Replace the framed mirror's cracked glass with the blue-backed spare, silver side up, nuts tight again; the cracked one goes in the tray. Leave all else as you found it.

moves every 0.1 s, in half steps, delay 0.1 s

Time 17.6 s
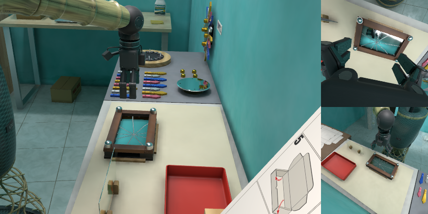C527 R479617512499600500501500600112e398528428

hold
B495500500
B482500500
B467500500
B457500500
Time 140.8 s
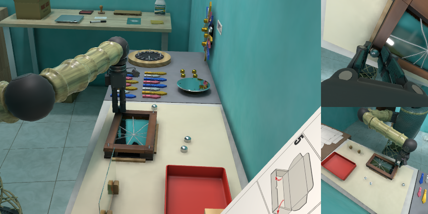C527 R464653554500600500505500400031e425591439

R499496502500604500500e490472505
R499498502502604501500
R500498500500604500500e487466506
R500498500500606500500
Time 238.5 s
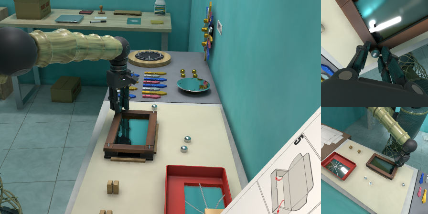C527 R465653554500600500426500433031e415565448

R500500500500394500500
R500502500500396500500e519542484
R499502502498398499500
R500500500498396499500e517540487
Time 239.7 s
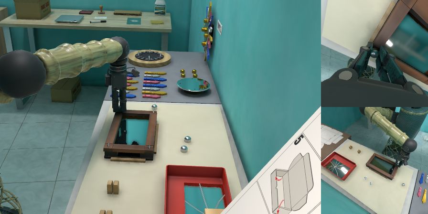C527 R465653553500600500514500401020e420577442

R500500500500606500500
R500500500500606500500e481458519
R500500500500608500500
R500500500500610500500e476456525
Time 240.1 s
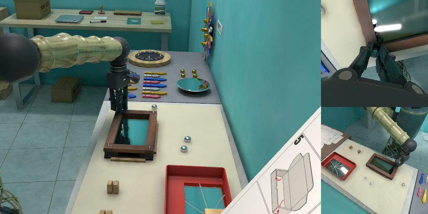C527 R465653553500600500438500422020e416568446

R500500500500610500500
R499500502500610500500e474454531
R499500502498608499500
R499500502500610500500e470450538
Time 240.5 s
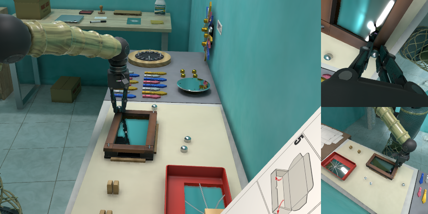C527 R465653553500600501400500494020e411558451

R499500502500608500500
R500498500500610500500e466454545
R499498502500610500500
R499498502500608500500
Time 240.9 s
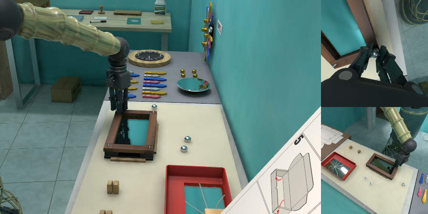C527 R465653553500600500429500570020e404548460

R499498502500608500500e460458558
R499498502500610500500
R499498502500610500500
R499498502499608502500e457466570
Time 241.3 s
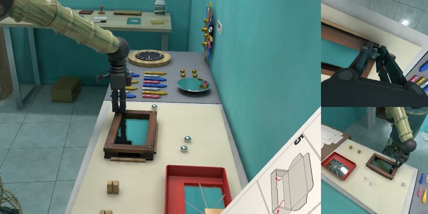C527 R465653553500600501504499600020e395538472

R499498502500608500500
R499498502500608500500e454474575
R499498502498610499500
R501498503498566499511
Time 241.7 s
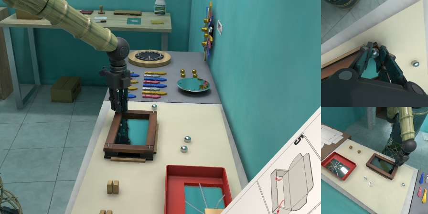C527 R465653553500600501577500564020e385531488

R501498503498480499500e510504483
R499498502500414500500
R500500496500392500500
R500500500500388500500e549530422
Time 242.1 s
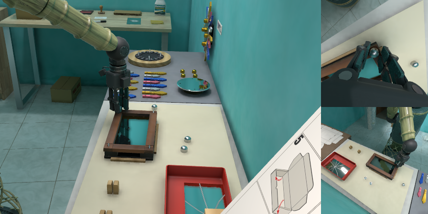C527 R465653553500600500561500579031e385531488

R501500503500390500500
R501502498500392500500e547538430
R498500499498392499500
R500500500498392499500e544544440
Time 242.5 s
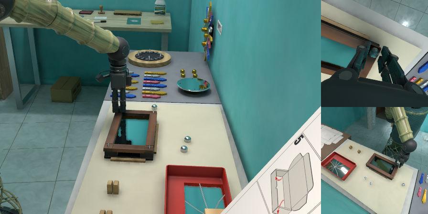C527 R465653553500600500481500598031e395538472

R500500500499390502500
R501502498499390502500
R499500502500390500500e538550453
R498498503500392500500
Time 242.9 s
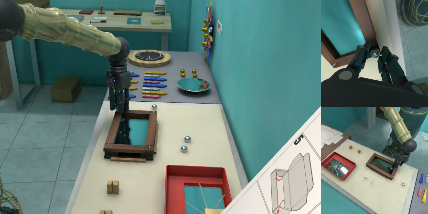C527 R465653553500600500414500552031e404548460

R501502498500390500500e534550460
R500502500500390500500
R500500500500392500500e529550468
R499500502500392500500
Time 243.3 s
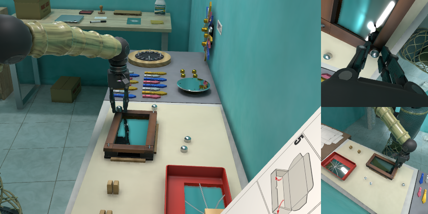C527 R465653553500600500404500471031e411559451

R500502500500390500500e526548476
R499500502498392499500e525548478
R500500500498394499500
R500500500500396500500e518540485
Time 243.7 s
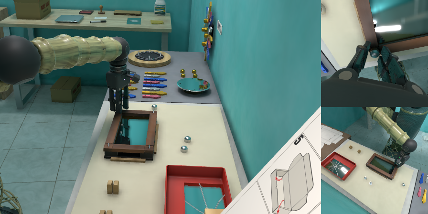C527 R465653554500600500457500410031e417570445

R499500502499396502500
R500500500500396500500e517540487
R500500500500396500500
R498500499500408500500e513534489
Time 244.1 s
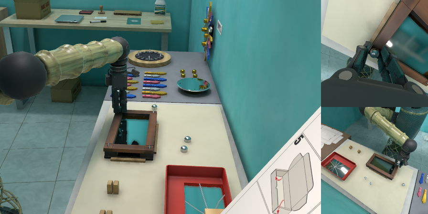C527 R465653554500600500535500406031e421578442

R499500502500446500500
R499502502500482500500
hold
hold
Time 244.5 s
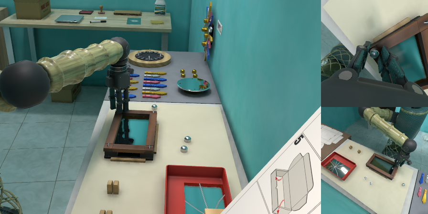C527 R465653554500600500565500424031e423583441

R500500500500544500486e495486504
R500500500500588500500
R499498502500602500500e486464512
R500498500500604500500
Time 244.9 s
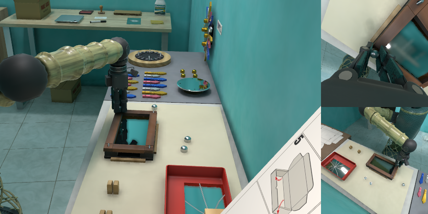C527 R465653553500600500536500407020e421579442

R500498500500604500500e483462513
R500498500500604500500
R500498500500606500500e480458518
R499498502500606500500
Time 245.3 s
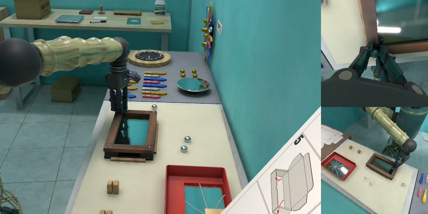C527 R465653553500600500450500414020e418571445

R499498502500610500500e477454523
R499498502500612500500
R499498502500608500500e472452530
R499498502500608500500
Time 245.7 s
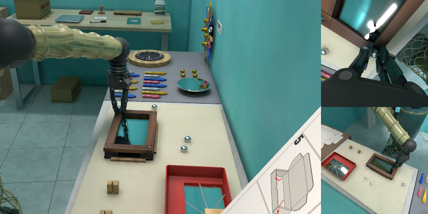C527 R465653553499600500402500479020e412561450

R499498502500610500500e469452535
R499498502498610499500
R501498503500608500500e466452545
R501498503500610500500
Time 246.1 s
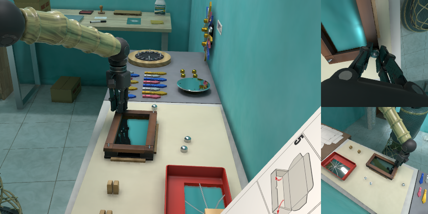C527 R465653553500600500419500559020e406550458

R499498502500608500500e462456552
R499498502498610499500
R499496502500610500500e457458563
R499496502500608500500
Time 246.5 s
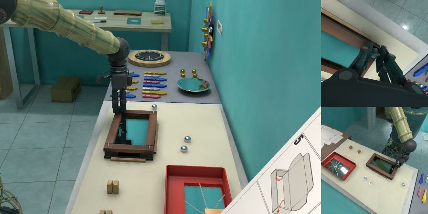C527 R465654553500600500490500599020e397540469

R499496502500608500500e456466569
R499496502498608499500
R501496503500608500500e454474575
R501496503500606500511
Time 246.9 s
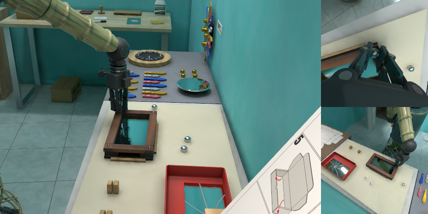C527 R465654553500600500566500575020e388533484

R501496503498544499500e481492531
R499496502498454499500
R500502496500404500500
R502502497500390500500e547526423
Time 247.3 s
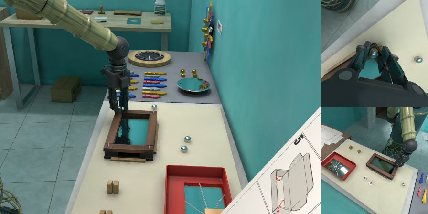C527 R465653554500600500572500570031e384531489

R499500502498390499500
R499500502500390500500e547536430
R500500500500390500500
R501502498500392500500e545544438
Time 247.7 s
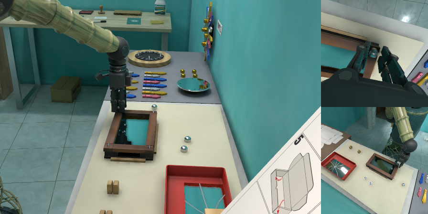C527 R465653554500600500495500600031e394538474

R499500502498390499500
R500500500500390500500e541548448
R500500500499392502500
R500502500500392500500e537550455
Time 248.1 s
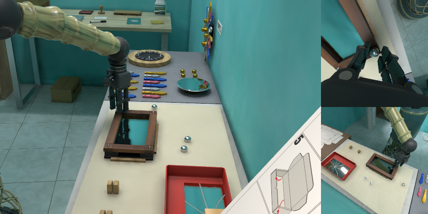C527 R465653553500600500423500563031e403547461

R499502502500390500500
R498500499500390500500e533552461
R500500500498392499500
R500500500498392499500e528548473
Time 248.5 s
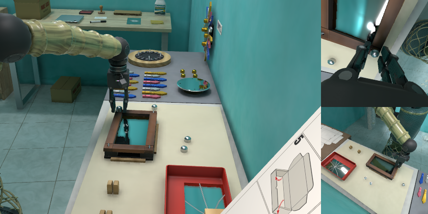C527 R465653553500600500401500484031e411558452

R499500502500392500500
R500502500500392500500e524548475
R500502500500394500500
R500500500499396502500e519542484
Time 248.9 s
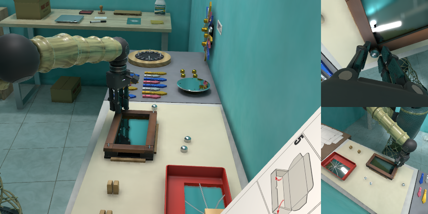C527 R465653553500600500445500416031e417569446

R500500500497396501500
R500502500500396500500e517540487
R497500501500396500500e518542485
R500500500500396500500
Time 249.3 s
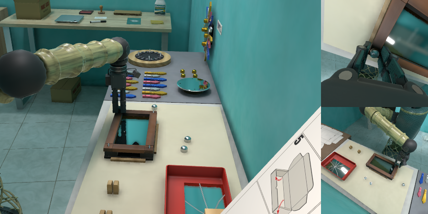C527 R465653554500600500521500402031e420577443

R499500502500416500500e511530493
R499500502500456500500
R500500500500510500486
R500500500500562500500e491476506
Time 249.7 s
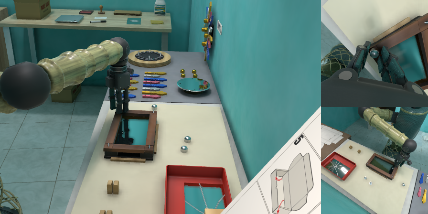C527 R465653553500600500564500423031e423584441

R499498502500594500500e488468509
R500498500500604500500
R500498500500604500500e484462514
R500498500500604500500
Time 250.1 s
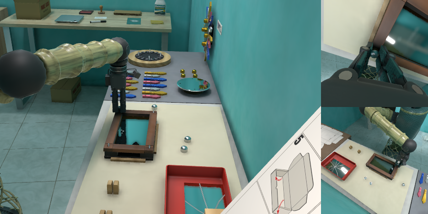C527 R465653553500600500509500400020e420577443

R500498500500606500500e482460515
R499498502500606500500
R499498502500610500500e478456522
R499498502500608500500
